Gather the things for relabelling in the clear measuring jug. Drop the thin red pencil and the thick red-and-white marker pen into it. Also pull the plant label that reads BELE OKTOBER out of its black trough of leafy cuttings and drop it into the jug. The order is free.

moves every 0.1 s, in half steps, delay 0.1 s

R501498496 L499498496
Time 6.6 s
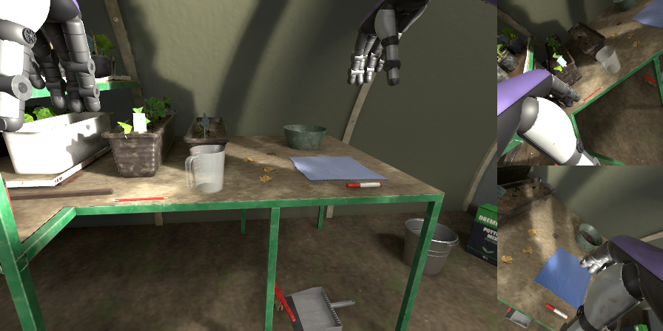C518 R590497455500600500487500599168t526482716i537682718m507683719r478684713l451681680e690479367 L427510352499600500513500401168t526518716i537318718m507317719r478316713l451319680e422482204

Li499500500m500503500
Li496500500m500534497r500518502l500504502
Li493500499m501577474r501572489l503539511
Li492500499m503592433r503602448l510593492
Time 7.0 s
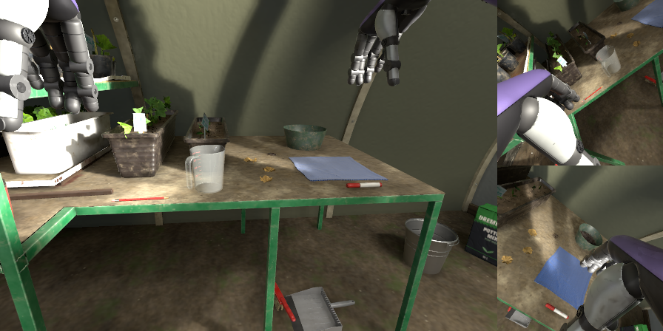C518 R590497455500600500487500599168t526482716i537682718m507683719r478684713l451681680e690479367 L427510352500600500513500401153t526519716i533318718m507360713r478348714l452332686e422482204

Li494499499m503564426r504584408l513604443
Lm503525450r503536422l508563421
Li499500500r501505461l502515441
Lm500501490l500498479
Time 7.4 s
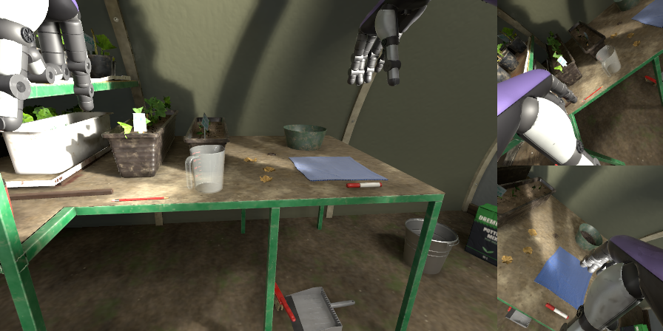C518 R590497455500600500487500599168t526482716i537682718m507683719r478684713l451681680e689479367 L427510352499600500513500401122t526519716i527317717m511424638r482430619l462434614e422482204

Lm500500492r501500497
Ll501500497
L499500516502496501500t500492501i500515502r500500498l501499495
L492500548502490501500t500488501i500519502
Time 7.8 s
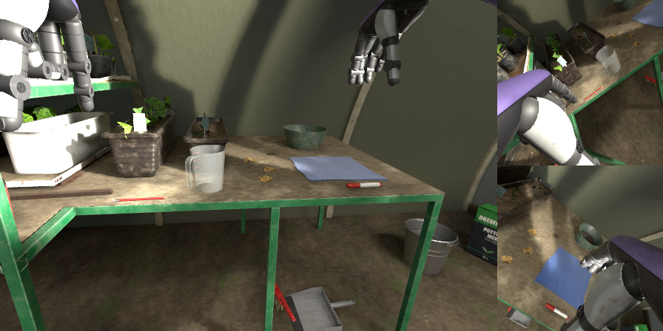C518 R590497455500600500487500599168t526482716i537682718m507683719r478684713l451681680e689479367 L427511354499600500514500401117t526517717i527322718m511424630r483430616l463433607e422482205

L487502576504486501500t500487501i500516501
L484500587506484502500t500487500i500512500
L484498585508482503500t500487500i500512500e468478595
L484494581512482502500t500488500i500512500e475478587
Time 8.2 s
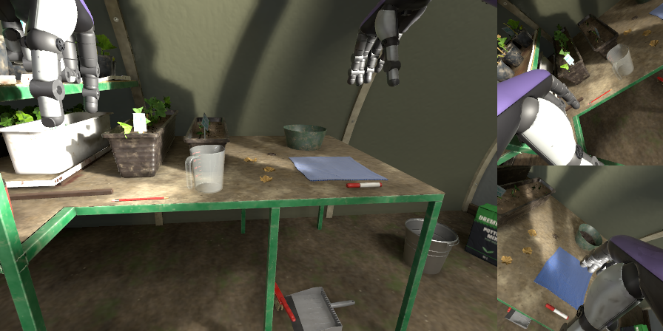C518 R590497455500600500487500599168t526482716i537682718m507683719r478684713l451681680e690479366 L424512372499600498526499404088t527498718i527344719m511424630r483430615l463432605e414476223

L485496577514484503500t500487500i500512500
L485498575514484503500t500488500i500512500
L485500577512484502500t500489500i500512500
L486500580512484502500t500489500i500512500
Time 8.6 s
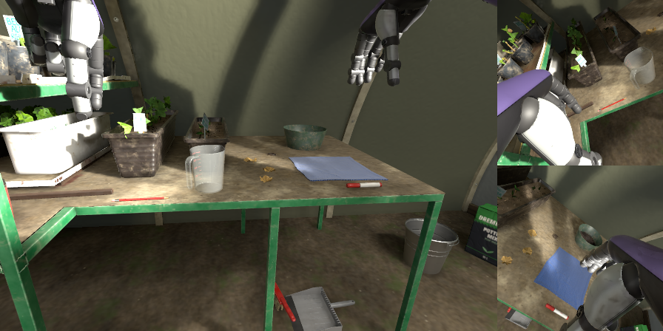C518 R590497455500600500487500599168t526482716i537682718m507683719r478684713l451681680e690479366 L420512389497600501538502408064t527483718i527360719m511424630r483430615l463432605e412475239

L487498582513484504500t500489500i500512495
L486500586513482504500t500490500i500512488
L484500592513482504500t500491498i502512480
L484504600511482504500t500490492i502510485
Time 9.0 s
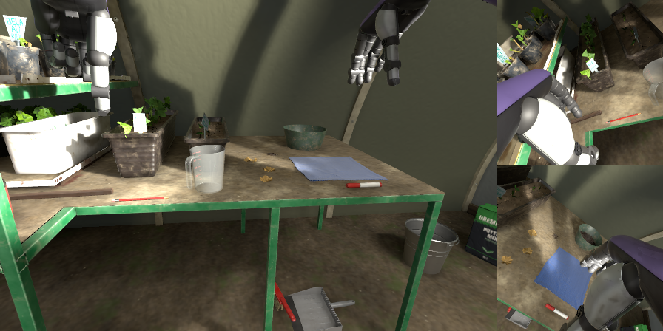C518 R590497455500600500487500599168t526482716i537682718m507683719r478684713l451681680e690479366 L416513409496600504551505414042t527469717i528378706m511424630r483430615l463432605e418481259

L485504602511480506500t500490487i502510492
L485504602513480506500t501493487i501508498
L485504602513482506500t501493488
L485506602512482508500t502490491
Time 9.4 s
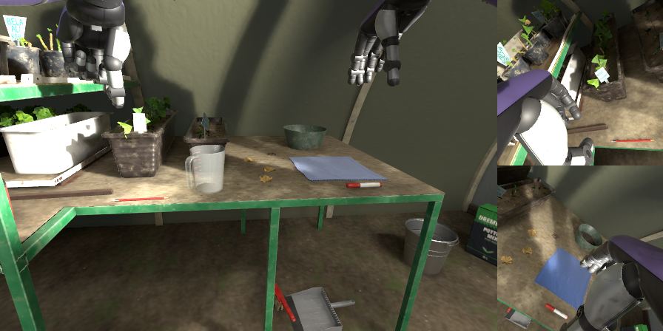C518 R590497455500600500487500599168t526482716i537682718m507683719r478684713l451681680e690479366 L411515432494600505562508422025t528457701i530388698m511424629r483430615l463432605e428484283

L484506604512480508500t502490494
L485504602512482508500t501492497
L485502602512482508500t499503503i500504499m500500499r500500499l500499498
L483498602512482508500t499508503i500501500m500500501r500500501l500500499e567466609
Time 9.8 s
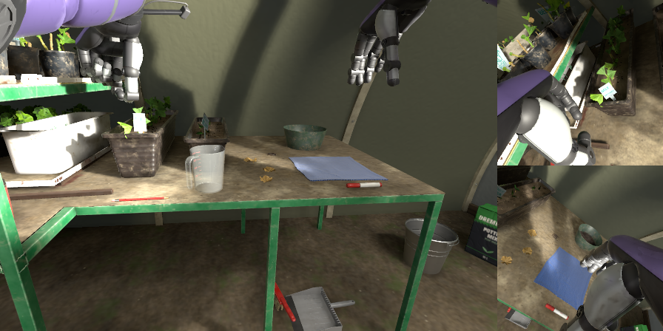C518 R590497455500600500487500599168t526482716i537682718m507683719r478684713l451681680e690479366 L407517456491599505573510432016t529449696i530389698m511424629r483430615l463432604e440480307

L487498597511484510500t501498499r500500501
R501498498 L486496592513486511500t501493497
L489498583514486509500t501493498
L489500572514488509500m500499500
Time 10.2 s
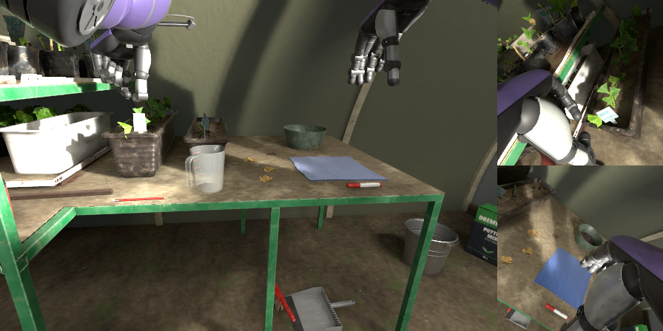C518 R590497455500600500487500599168t526482716i537682718m507683719r478684713l451681680e690479366 L403518476489599506580512441014t529447696i530389698m511425630r483430616l462432604e452469328

L492512554514490509500
L497526535512494508500
L501524517510496508500
hold
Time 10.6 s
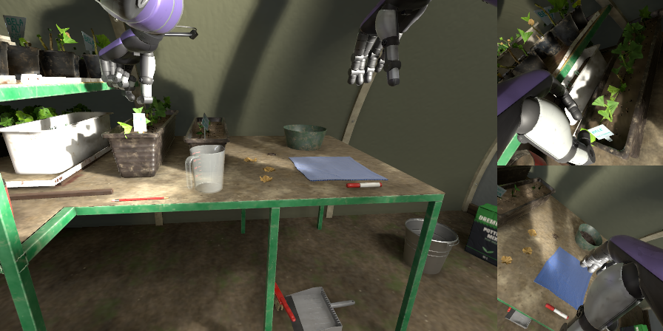C518 R590497455500600500487500599168t526482716i537682718m507683719r478684713l451681680e690479367 L401522486486599508583516446013t530446696i530389698m511424630r483430616l462432604e460462337

hold
hold
L495520503i500502500
L491544509502502501500t500496500i500505500
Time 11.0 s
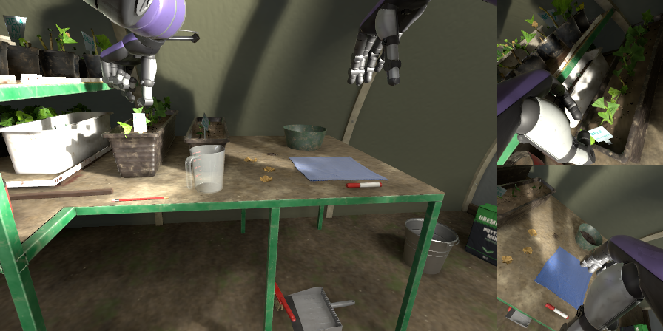C518 R590496455500600500487500599168t526482716i537682718m507683719r478684713l451681680e690479367 L400523487484598511582519446013t530446696i530389698m511424630r483430616l462432604e460464336

L491556508
L495548503t500499499i500502499r500500499
L501534498503500503500t500494498i501507497m500500496r500499496l501499497
L508524496t500501499i500502499m499500500r500499500l501500500
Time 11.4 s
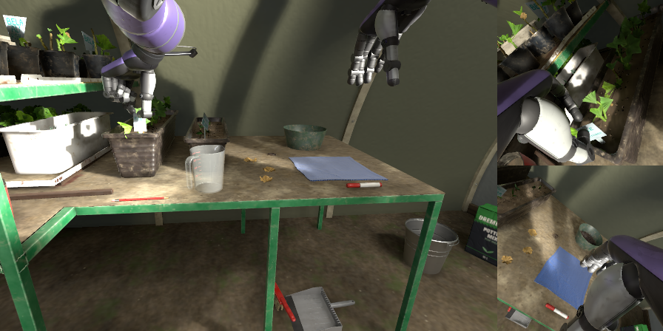C518 R590497455500600500487500599168t526482716i537682718m507683719r478684713l451681680e690479367 L398535490485598510582518445007t530442695i530394697m511424629r483430614l463432603e464462339

L508514494t500496499i501506498m500500498r500499498l501499498
L504504493504500501500t500502501i500498501m500500503r500500502l500500502
Lt500498500i501502500m499500500r500500499l500500499
Lt500502501i500497501m499499503r500500502l500501502
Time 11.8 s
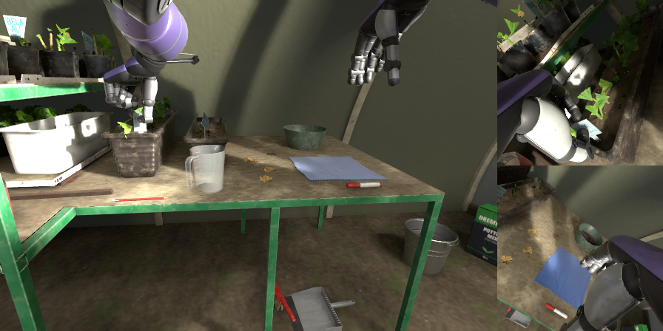C518 R590497455500600500487500599168t526482716i537682718m507683719r478684713l451681680e690479367 L398538489483598511581520445004t530441695i531396697m511424629r483429615l463431603e464464338

Li500498501r500500501
hold
L512480502
L512476502
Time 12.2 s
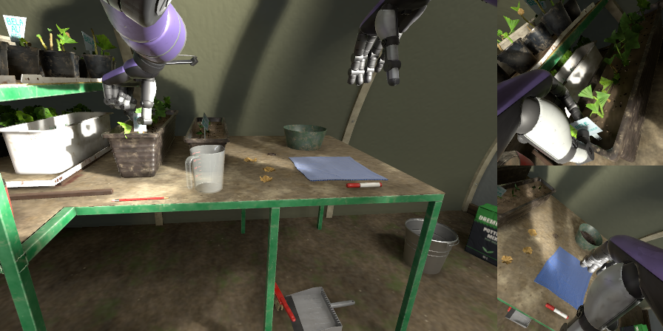C518 R590497455500600500487500599168t526482716i537682718m507683719r478684713l451681680e690479367 L398539489484598511582519446007t530442695i531393698m510424630r483429616l463432604e464464338

L512476502
hold
L509480503
hold
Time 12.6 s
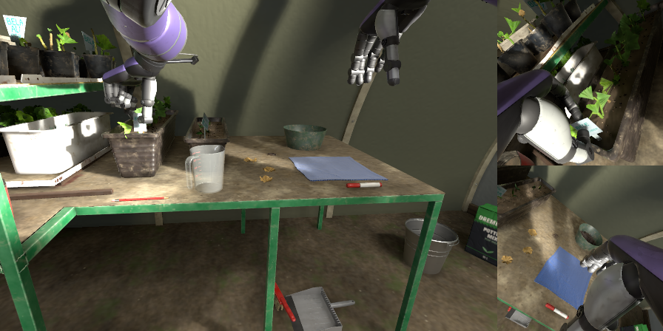C518 R590497455500600500487500599168t526482716i537682718m507683719r478684713l451681680e690479367 L399537489484598511582520446007t530442695i531393698m510424630r483429616l463432604e464464338

hold
Lt500494500i501505500
hold
Li500505500
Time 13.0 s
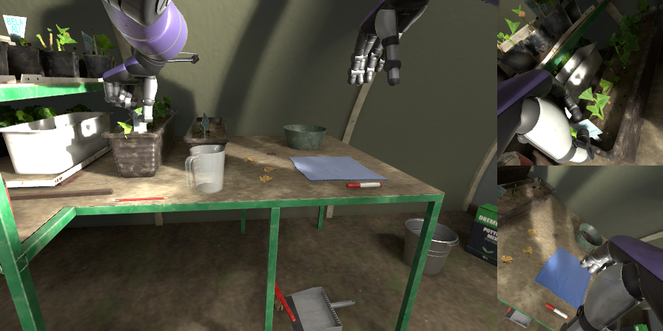C518 R590497455500600500487500599168t526482716i537682718m507683719r478684713l451681680e690479367 L399537490484598511582520445001t530437695i532397698m510423630r483429616l463432604e464464338

Li500505500
Lt500499500i500505500
Lt500498500i501505500
Lt500497501i501505500
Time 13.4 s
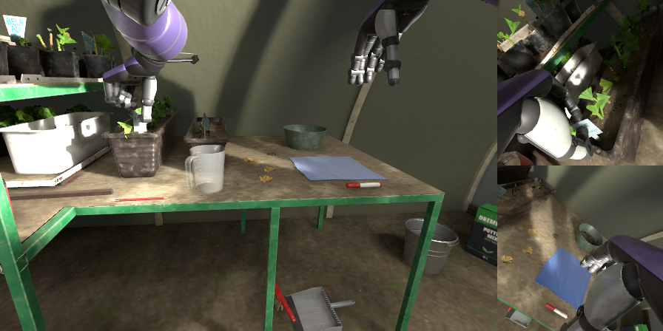C518 R590497455500600500487500599168t526482716i537682718m507683719r478684713l451681680e690479367 L399537489484598511582520446000t530435695i532402698m510423630r483429616l463432604e464464338

Lt499497500i500505500
Lt500496500i500505500
Lt500500499i499501499
Lt500498499i500502498m500500498r500500499l501499499
